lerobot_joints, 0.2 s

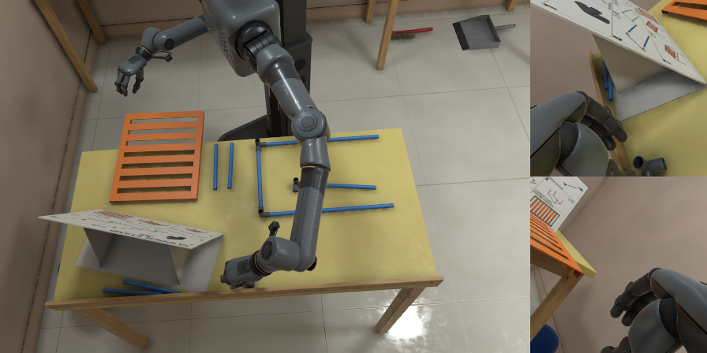R joints -28 22 -14 135 29 -30 -15, 465 -173 786, 52 26 -82, 74 36 58, 35, tips 16 21 123, 26 72 124, 6 72 124, -13 40 67. L joints -10 87 -7 44 -42 70 96, 400 709 861, 0 -1 -100, -93 37 0, 32, tips 17 -23 123, 26 -71 125, 6 -71 125, -13 -40 67. Torso joints 566. Base. Camera 453 1108 2051, -18 -47 -86, -89 46 -6
{"right_j1.pos": -28.3, "right_j2.pos": 22.0, "right_j3.pos": -14.2, "right_j4.pos": 134.8, "right_j5.pos": 29.3, "right_j6.pos": -30.3, "right_j7.pos": -15.2, "right_grip.pos": 36, "right_thumb_x.pos": 16.3, "right_thumb_y.pos": 20.8, "right_thumb_z.pos": 123.3, "right_index_x.pos": 25.8, "right_index_y.pos": 72.0, "right_index_z.pos": 124.3, "right_middle_x.pos": 5.6, "right_middle_y.pos": 72.4, "right_middle_z.pos": 124.1, "right_ring_x.pos": -13.1, "right_ring_y.pos": 40.1, "right_ring_z.pos": 66.5, "left_j1.pos": -9.9, "left_j2.pos": 87.3, "left_j3.pos": -6.8, "left_j4.pos": 43.5, "left_j5.pos": -41.7, "left_j6.pos": 69.6, "left_j7.pos": 96.2, "left_grip.pos": 33, "left_thumb_x.pos": 16.6, "left_thumb_y.pos": -22.5, "left_thumb_z.pos": 123.3, "left_index_x.pos": 25.7, "left_index_y.pos": -70.8, "left_index_z.pos": 124.7, "left_middle_x.pos": 5.6, "left_middle_y.pos": -71.0, "left_middle_z.pos": 124.8, "left_ring_x.pos": -13.1, "left_ring_y.pos": -40.1, "left_ring_z.pos": 67.2, "t1.pos": 566.1, "forward.pos": 0.0, "left.pos": 0.0, "turn_left.pos": 0.0}

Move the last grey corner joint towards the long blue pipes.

{"right_j1.pos": -28.3, "right_j2.pos": 21.9, "right_j3.pos": -14.2, "right_j4.pos": 134.8, "right_j5.pos": 29.3, "right_j6.pos": -30.4, "right_j7.pos": -15.2, "right_grip.pos": 36, "right_thumb_x.pos": 16.5, "right_thumb_y.pos": 20.9, "right_thumb_z.pos": 123.3, "right_index_x.pos": 25.8, "right_index_y.pos": 71.5, "right_index_z.pos": 124.2, "right_middle_x.pos": 5.6, "right_middle_y.pos": 73.1, "right_middle_z.pos": 124.2, "right_ring_x.pos": -13.1, "right_ring_y.pos": 40.1, "right_ring_z.pos": 66.6, "left_j1.pos": -9.4, "left_j2.pos": 86.3, "left_j3.pos": -7.5, "left_j4.pos": 43.6, "left_j5.pos": -42.1, "left_j6.pos": 68.8, "left_j7.pos": 95.8, "left_grip.pos": 33, "left_thumb_x.pos": 16.4, "left_thumb_y.pos": -22.3, "left_thumb_z.pos": 123.5, "left_index_x.pos": 25.7, "left_index_y.pos": -70.2, "left_index_z.pos": 124.8, "left_middle_x.pos": 5.6, "left_middle_y.pos": -70.3, "left_middle_z.pos": 124.4, "left_ring_x.pos": -13.1, "left_ring_y.pos": -40.2, "left_ring_z.pos": 67.4, "t1.pos": 566.1, "forward.pos": 0.0, "left.pos": 0.0, "turn_left.pos": 0.0}
